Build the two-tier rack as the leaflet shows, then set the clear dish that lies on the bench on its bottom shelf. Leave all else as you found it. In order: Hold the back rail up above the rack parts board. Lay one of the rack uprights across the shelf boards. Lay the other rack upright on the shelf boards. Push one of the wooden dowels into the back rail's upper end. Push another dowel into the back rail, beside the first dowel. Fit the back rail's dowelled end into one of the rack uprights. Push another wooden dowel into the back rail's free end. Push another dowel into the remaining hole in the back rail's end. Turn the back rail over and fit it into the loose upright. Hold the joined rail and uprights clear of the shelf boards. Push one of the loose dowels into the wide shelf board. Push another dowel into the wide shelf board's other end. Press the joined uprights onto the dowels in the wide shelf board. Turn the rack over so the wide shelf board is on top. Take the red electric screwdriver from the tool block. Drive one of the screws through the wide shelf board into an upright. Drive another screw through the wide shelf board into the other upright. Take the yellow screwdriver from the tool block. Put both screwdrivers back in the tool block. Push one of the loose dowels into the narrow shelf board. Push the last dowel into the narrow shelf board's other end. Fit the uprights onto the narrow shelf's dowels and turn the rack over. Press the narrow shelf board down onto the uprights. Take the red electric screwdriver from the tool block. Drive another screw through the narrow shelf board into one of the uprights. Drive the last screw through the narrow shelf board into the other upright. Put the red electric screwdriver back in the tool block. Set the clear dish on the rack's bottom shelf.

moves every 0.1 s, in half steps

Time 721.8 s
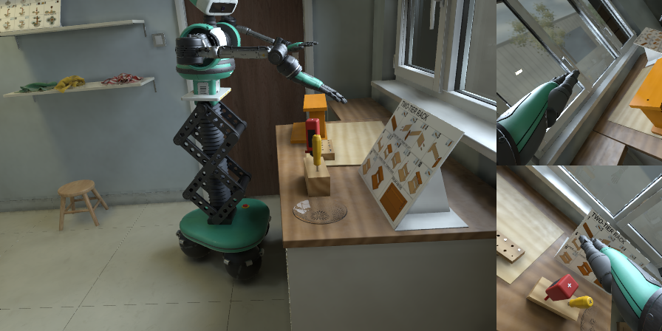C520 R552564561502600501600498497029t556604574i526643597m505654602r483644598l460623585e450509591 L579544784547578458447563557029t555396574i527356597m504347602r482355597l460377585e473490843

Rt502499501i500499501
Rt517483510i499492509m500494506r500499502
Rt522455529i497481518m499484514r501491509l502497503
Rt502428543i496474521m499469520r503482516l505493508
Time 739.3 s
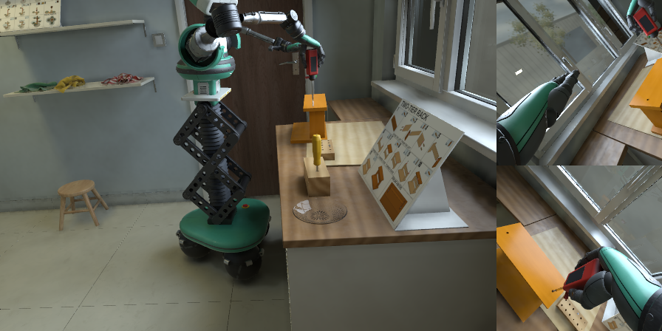C520 R569540670498600501598502521036t515523624i521573626m504573625r488574622l473569610e485487604 L579545784547578458447563557029t555396574i527356597m504347602r482355597l460377585e473490843

R498504501
R498506501
R498508501
R500508500
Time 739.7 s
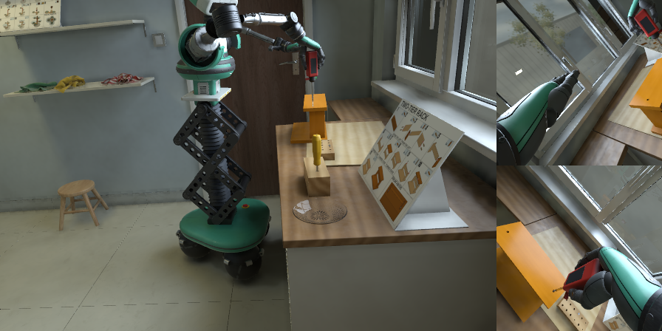C520 R568542670498600501598502521036t515523624i521573626m504573625r488574622l473569610e485488604 L579545784547578458447563557029t555396574i527356597m504347602r482355597l460377585e473490843

R500508500
R499508498
R499508498
R500506500
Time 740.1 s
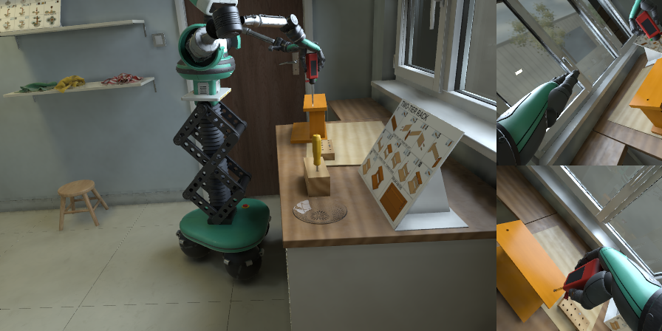C520 R568544670498600501598502521036t515523624i521573626m504573625r488574622l473569610e485489604 L579545784547578458447563557029t555396574i527356597m504347602r482355597l460377585e473490843

R500498500
hold
hold
hold
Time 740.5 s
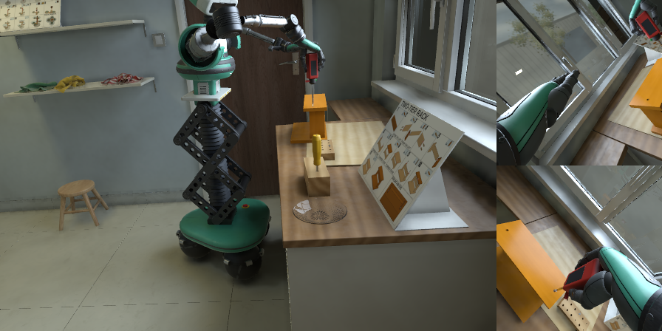C520 R569544670498600501598502521036t515523624i521573626m504574625r488574622l473569610e485489604 L579545784547578458447563557029t555396574i527356597m504347602r482355597l460377585e473490843

hold
hold
hold
R498502501
R498508501t504547478m500483495r500492498
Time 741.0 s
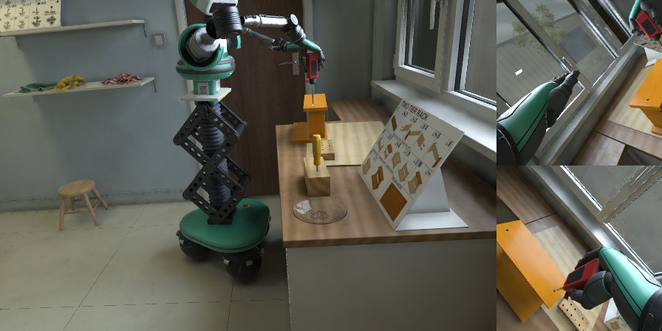C520 R568544670498600501598502521036t515523624i521573626m504573625r488574622l473569610e485489604 L579545784547578458447563557029t555396574i527356597m504347602r482355597l460377585e473490843

R500512500
R499518498
R500520497
R500522497
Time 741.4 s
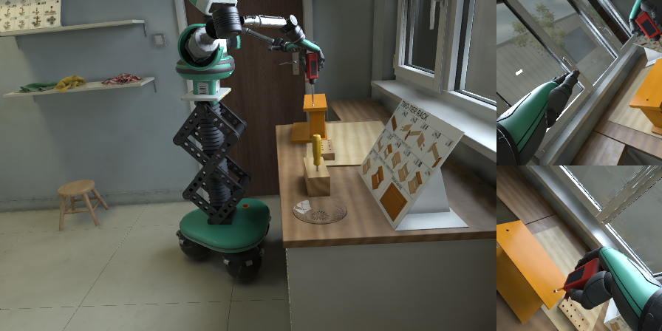C520 R568544670499600501598501521035t515523624i521572625m504573625r487574621l473569610e485489604 L579544785547577458447563557029t555396574i527356597m504347602r482355597l460377585e473490843

R500524497
hold
R499526496t507548476i499471490m501484495r501493499
hold
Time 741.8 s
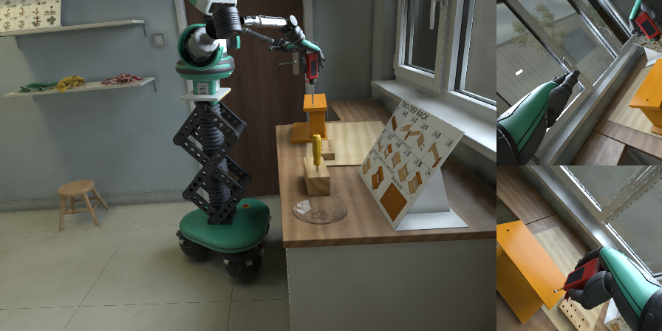C520 R568545670499600501598501521035t515523624i522572625m504573625r487574621l473569610e485489604 L579544785547577458447563557029t555396574i527356597m504347602r482355597l460377585e473490843

hold
R502526496
hold
hold
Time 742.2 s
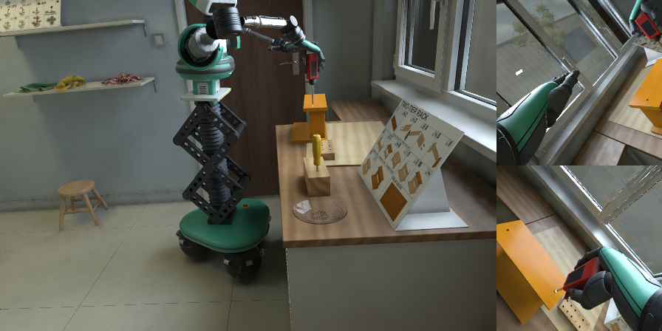C520 R568545670499600501598501522035t515523624i522572625m505574625r488574621l473569610e486489604 L579544785547577458447563557029t555396574i527356597m504347602r482355597l460377585e473490843

R499524496
R499526496
hold
hold
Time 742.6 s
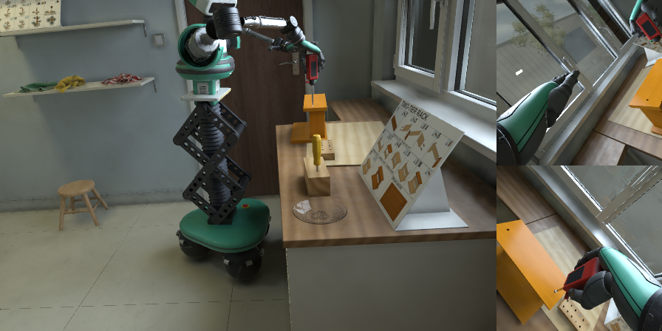C520 R568546670499600501598501522035t515523624i523572625m505574625r488574621l473569610e486490604 L579544785547577458447563557029t555396574i527356597m504347602r482355597l460377585e473490843

hold
R501524494
R501526494
hold
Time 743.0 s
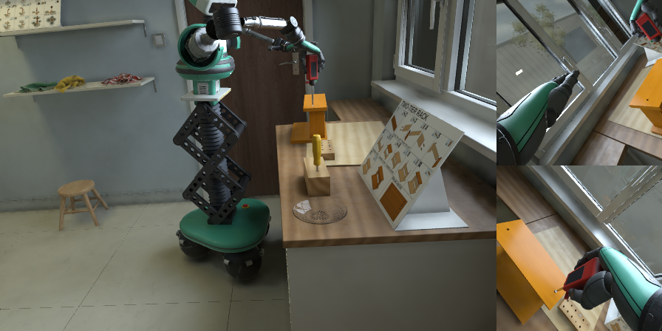C520 R568546670499600501598501522035t515523624i523572625m505574625r488574621l473569610e486490603 L579544785547577458447563557029t555396574i527356597m504347602r482355597l460377585e473490843

hold
hold
hold
R499526496
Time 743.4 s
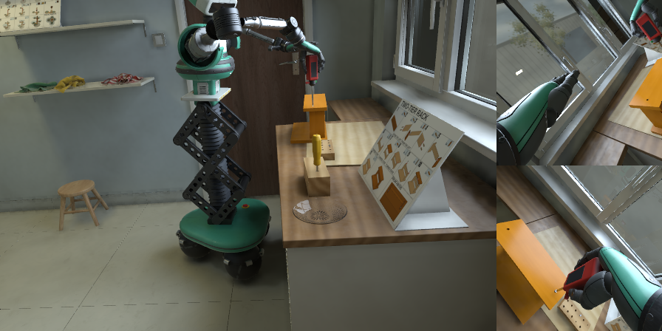C520 R568546670499600501598501522035t515523624i523572625m505574625r488574621l473569610e486490603 L579544785547577458447563557029t555396574i527356597m504347602r482355597l460377585e473490843

hold
hold
hold
R501526494
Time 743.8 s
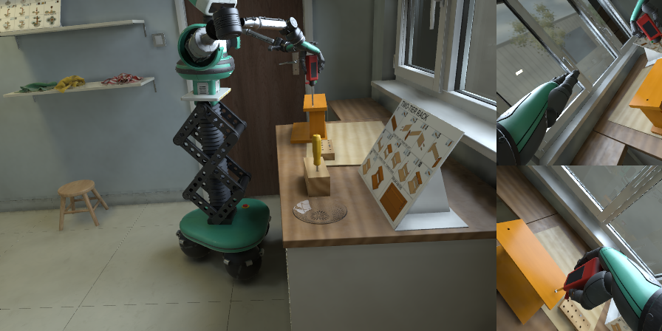C520 R568547670499600501598501522035t515523624i523572625m505574625r488575621l473569610e486490603 L579544785547577458447563557029t555396574i527356597m504347602r482355597l460377585e473490843

hold
hold
R501526494
hold
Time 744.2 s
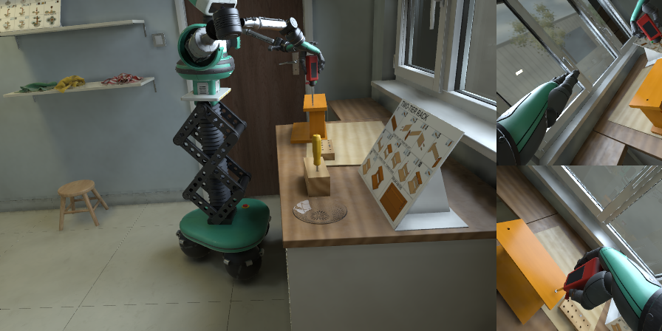C520 R568547670499600501598501522035t514523624i523572625m505574625r488575622l473569610e486490603 L579544785547577458447563557029t555396574i527356597m504347602r482355597l460377585e473490843

hold
R501526494
hold
hold
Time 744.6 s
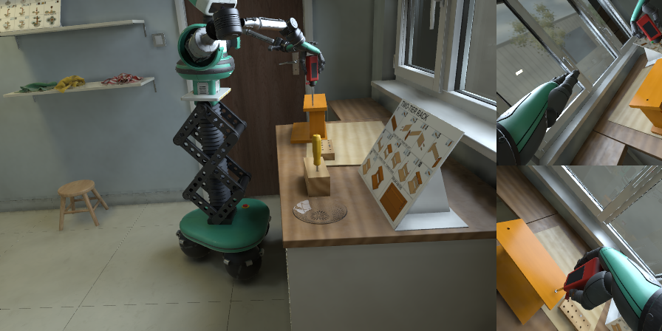C520 R568547670499600501598501522035t514523624i523572625m505574625r488575622l473569610e486490603 L579544785547577458447563557029t555396574i527356597m504347602r482355597l460377585e473490843

R499526496r500493499
hold
R501526494
hold
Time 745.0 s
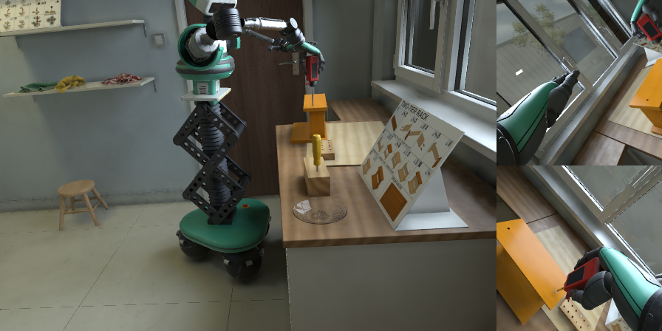C520 R568547670499600501598501522035t512523623i523572625m505575626r488576622l473569610e486490603 L579544785547577458447563557029t555396574i527356597m504347602r482355597l460377585e473490843

R501526494
hold
hold
R499526496
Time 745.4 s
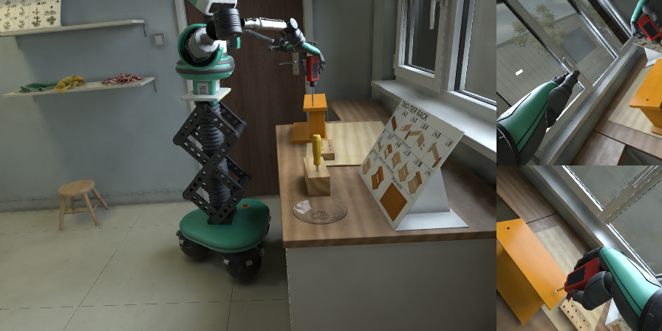C520 R568547670499600501598501522035t510523623i523571625m506575626r487577622l473569610e486490603 L579544785547577458447563557029t555396574i527356597m504347602r482355597l460377585e473490843

hold
R499526496500504503500
hold
R501526494
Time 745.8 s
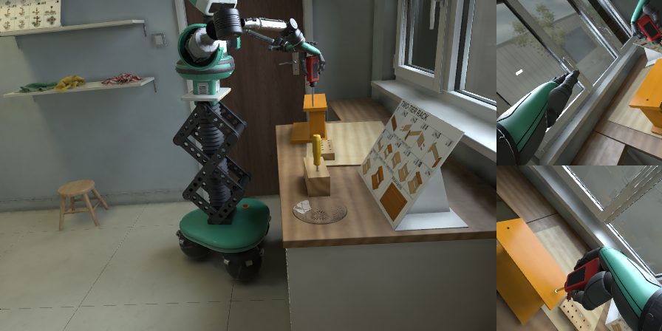C520 R568548670499600501598501522035t509523623i523571625m506575626r487577622l473569610e486490603 L579544785547577458447563557029t555396574i527356597m504347602r482355597l460377585e473490843

Rt511547477r500492498
hold
R499526496
R500526497r501493499
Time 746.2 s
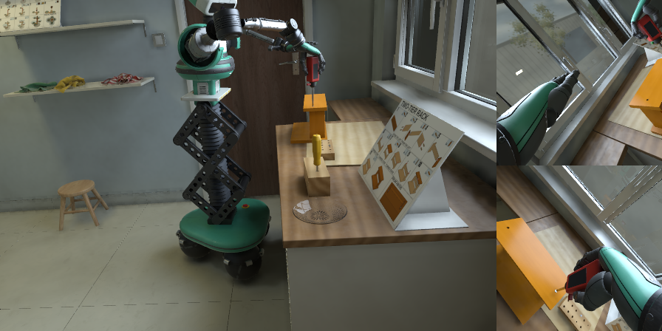C520 R568548670499600501598501522035t505523622i523569625m506575626r487578622l473569610e486490603 L579544785547577458447563557029t555396574i527356597m504347602r482355597l460377585e473490843

hold
R501526494
R501526494
hold
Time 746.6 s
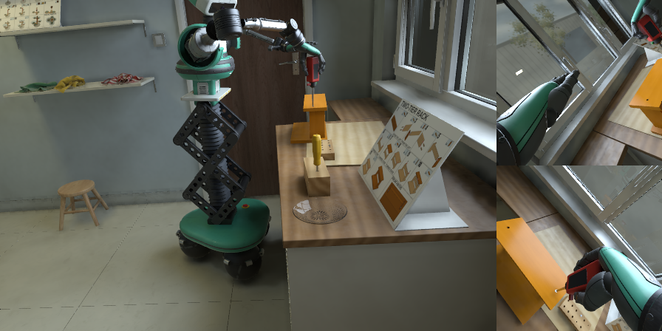C520 R568548670499600501598501522034t503522622i523568625m506575625r488579622l473569610e486491603 L579544785547577458447563557029t555396574i527356597m504347602r482355597l460377585e473490843

hold
R499526496
hold
R501526494
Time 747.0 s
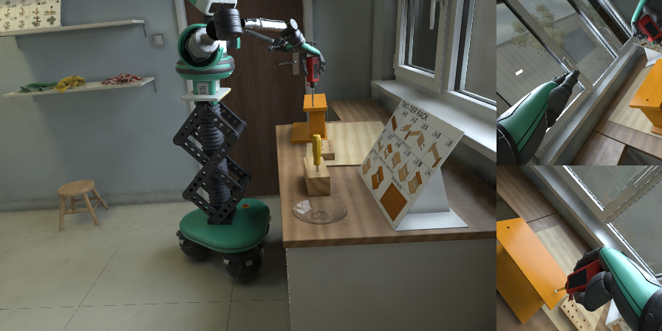C520 R568548670499600501598501522034t503522622i523568625m506575625r488579622l473569610e486491603 L579544785547577458447563557029t555396574i527356597m504347602r482355597l460377585e473490843

hold
R501526494
hold
hold
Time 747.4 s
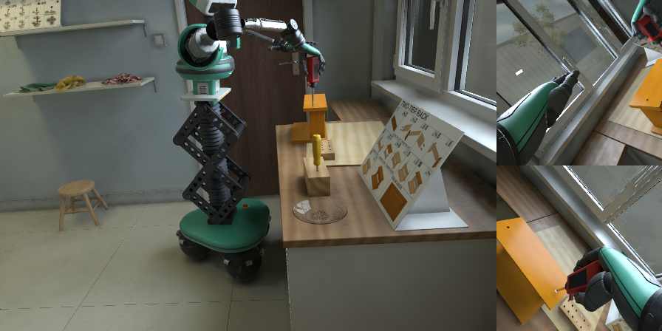C520 R568548670499600501598501522034t503522622i523568625m506575625r488579622l473569610e486491603 L579544785547577458447563557029t555396574i527356597m504347602r482355597l460377585e473490843

R499528496
hold
R501526494
hold
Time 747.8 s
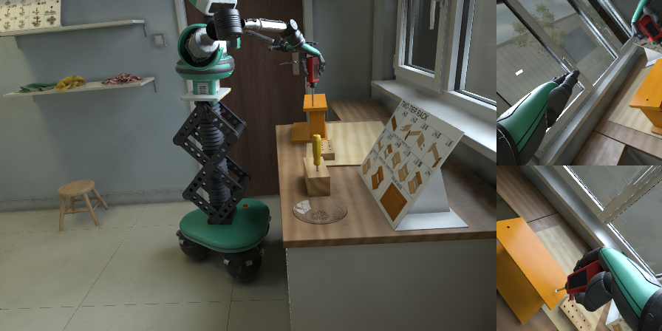C520 R568549670499600501598501522034t502522622i523568625m506575625r488579622l473569610e486491603 L579544785547577458447563557029t555396574i527356597m504347602r482355597l460377585e473490843

hold
R500526497
hold
hold
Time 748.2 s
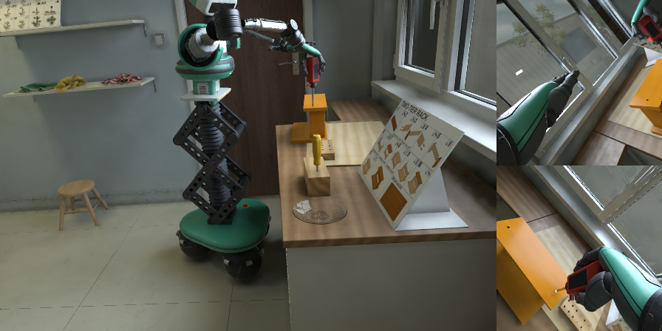C520 R568549671499600501598501522034t502522622i523567625m506574625r488579622l473569610e486491603 L579544785547577458447563557029t555396574i527356597m504347602r482355597l460377585e473490843

R501526494
hold
R501526494
hold
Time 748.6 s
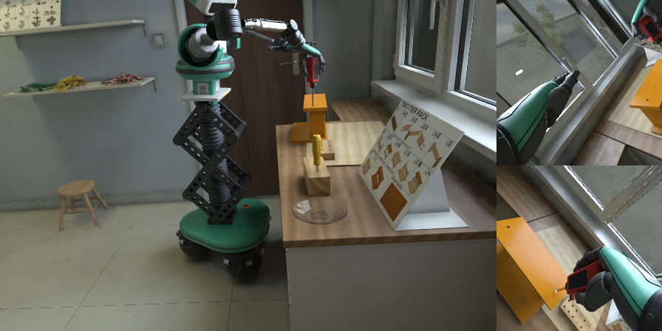C520 R568549670499600501598501522034t501522622i523567625m506574625r488579622l473569610e486491603 L579544785547577458447563557029t555396574i527356597m504347602r482355597l460377585e473490843

hold
hold
hold
hold
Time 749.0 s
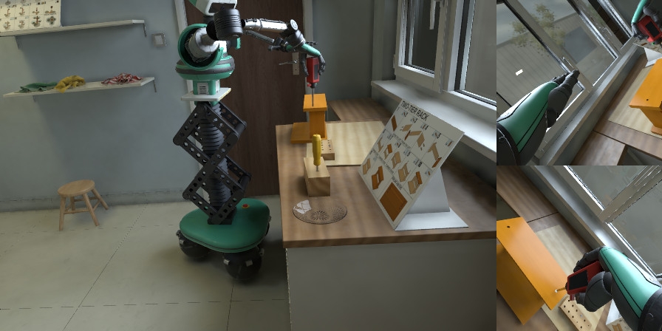C520 R568549670499600501597501522034t501522622i523567625m506574625r488579622l473569610e486491603 L579544785547577458447563557029t555396574i527356597m504347602r482355597l460377585e473490843

R501526494
hold
hold
hold
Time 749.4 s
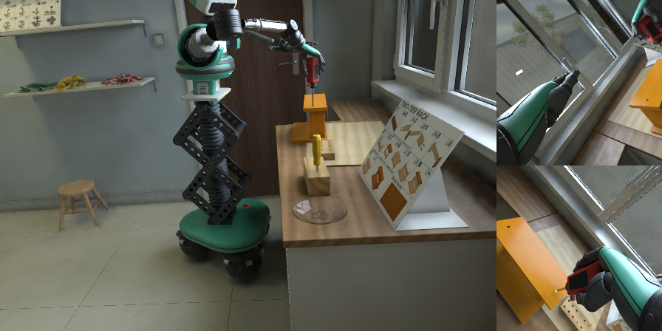C520 R568549670499600501597501522034t500522622i523566624m506574625r488579622l473569610e486491603 L579544785547577458447563557029t555396574i527356597m504347602r482355597l460377585e473490843

R501528494
hold
hold
R501526494t520549479i497479492r500493499
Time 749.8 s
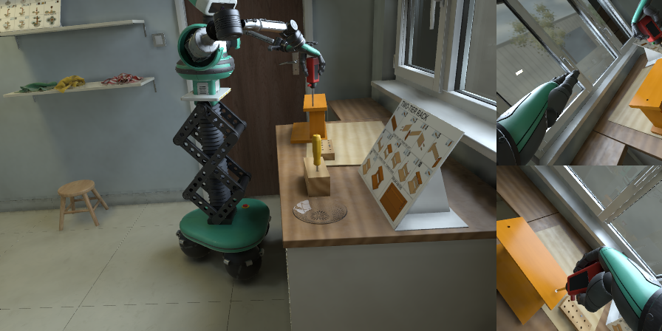C520 R568549670499600501597501523033t498522621i523565624m507574625r488579622l473569610e486491603 L579544785547577458447563557029t555396574i527356597m504347602r482355597l460377585e473490843

hold
hold
hold
hold
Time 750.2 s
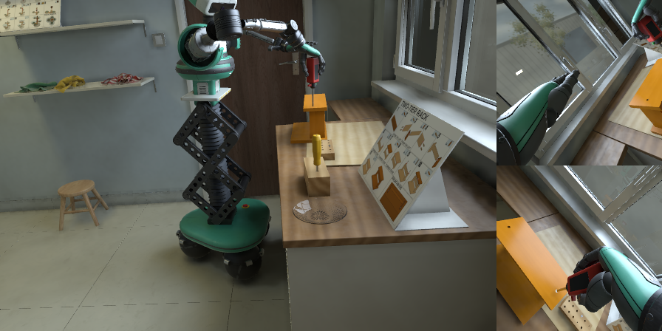C520 R568549671499600501597501523033t496521621i522564624m506573625r488580621l473569610e486491603 L579544785547577458447563557029t555396574i527356597m504347602r482355597l460377585e473490843

hold
R501528494
hold
hold
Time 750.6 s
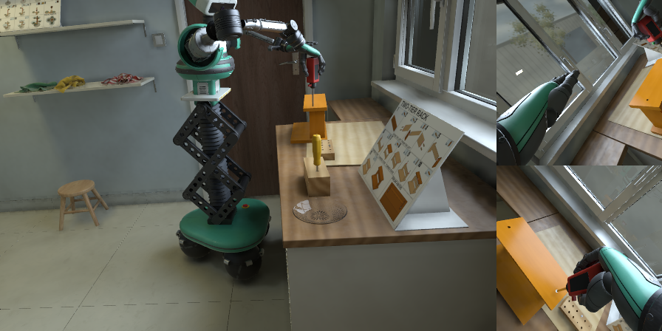C520 R568549671499600501597501523032t495521621i522564624m507573625r488580621l473569610e486491603 L579544785547577458447563557029t555396574i527356597m504347602r482355597l460377585e473490843

hold
hold
hold
R501526494
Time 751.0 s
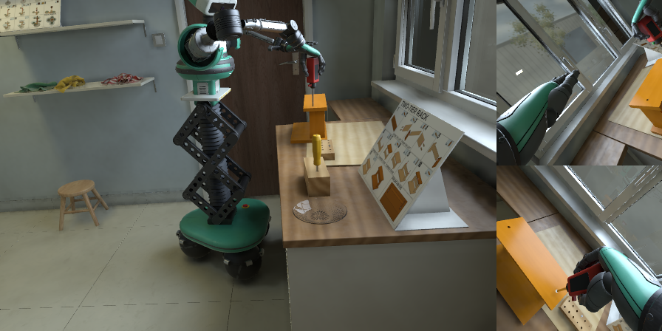C520 R568549671499600501597501523032t495521621i522564624m507573625r488580621l473569610e486491603 L579544785547577458447563557029t555396574i527356597m504347602r482355597l460377585e473490843

hold
hold
hold
hold
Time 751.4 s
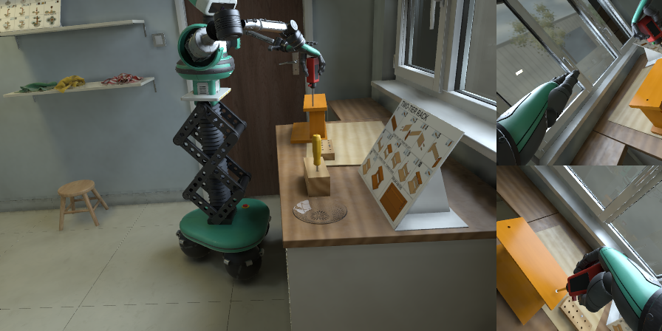C520 R568549671499600501597501523032t495521621i522564624m507573625r488580621l473569610e486491603 L579544785547577458447563557029t555396574i527356597m504347602r482355597l460377585e473490843

hold
hold
R501528494
hold
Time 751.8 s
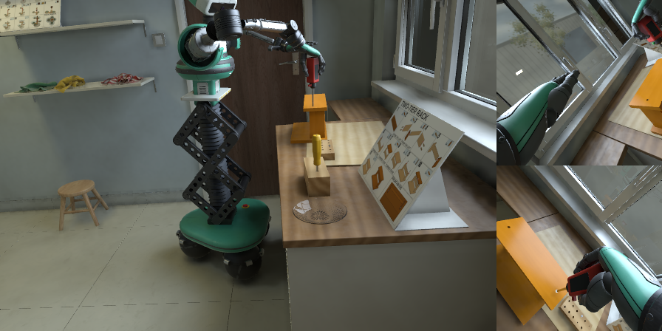C520 R568549671499600501597501522032t495521621i522563624m507573625r488580621l473569610e486491603 L579544785547577458447563557029t555396574i527356597m504347602r482355597l460377585e473490843

R499526493
hold
hold
hold
